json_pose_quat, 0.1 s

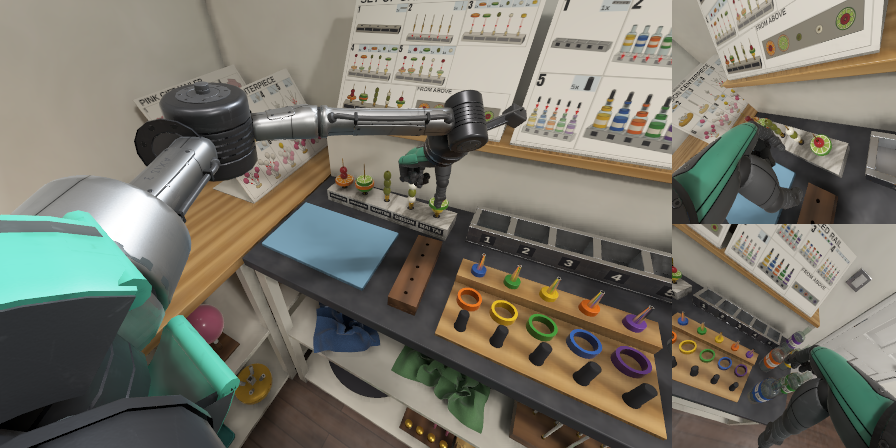R 441 -176 281, 0 0 -100, 100 0 0, 96, tips 15 -12 123, 21 106 124, 4 106 125, -13 107 122, -28 104 102. L 610 262 151, 7 -4 -100, -53 -85 -1, 38, tips 15 -11 125, 15 -84 125, 7 -44 75, -10 -40 66, -22 -39 59. Base. Head 41 35. Camera 125 58 516, 53 53 -66, 65 -76 -9
{"right": {"position": [0.441, -0.176, 0.281], "rotation": [0.001, -0.707, -0.707, 0.001], "gripper": 0.096, "thumb": [0.015, -0.012, 0.123], "index": [0.021, 0.106, 0.124], "middle": [0.004, 0.106, 0.125], "ring": [-0.013, 0.107, 0.122], "little": [-0.028, 0.104, 0.102]}, "left": {"position": [0.610, 0.262, 0.151], "rotation": [0.008, 0.960, -0.278, 0.040], "gripper": 0.038, "thumb": [0.015, -0.011, 0.125], "index": [0.015, -0.084, 0.125], "middle": [0.007, -0.044, 0.075], "ring": [-0.010, -0.040, 0.066], "little": [-0.022, -0.039, 0.059]}, "base": [0.000, 0.000, 0.000], "head": [0.713, 0.617]}

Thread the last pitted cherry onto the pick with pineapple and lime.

{"right": {"position": [0.441, -0.177, 0.281], "rotation": [0.000, -0.708, -0.707, 0.000]}, "left": {"position": [0.564, 0.256, 0.177], "rotation": [0.010, 0.960, -0.277, 0.036], "gripper": 0.049, "thumb": [0.015, -0.003, 0.125], "index": [0.015, -0.091, 0.125], "little": [-0.021, -0.039, 0.060]}}
